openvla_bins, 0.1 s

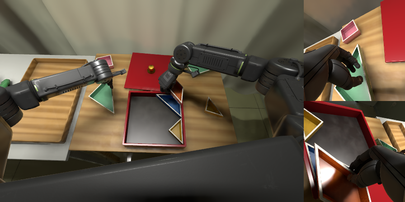R 81 -53 678, 18 36 92, -82 57 -6, 0, tips 12 33 103, 19 45 105, 5 45 104, -9 36 47, -18 35 43. L -203 -79 707, 7 56 82, 48 71 -52, 16, tips 12 -25 104, 20 -54 105, 5 -54 105, -8 -33 56, -18 -33 50. Base. Head -9 62. Camera 1570, 0 -47 -88

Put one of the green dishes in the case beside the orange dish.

119 132 126 129 117 107 0 128 128 128 128 128 128 128 128 128 128 128 128 128 128 128 113 127 131 124 122 109 49 128 128 128 128 128 128 128 128 128 128 128 128 128 128 128 128 128 128 128 128
